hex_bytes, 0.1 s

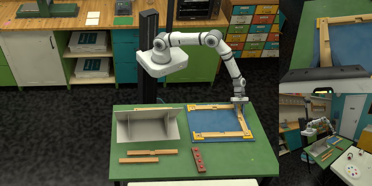R 694 1438 1253, 2 73 -68, -100 0 -3, 35. Base. Camera 1470, -1 70 72, 100 1 0

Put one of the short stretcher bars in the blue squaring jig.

8008008008008008008FC800800800
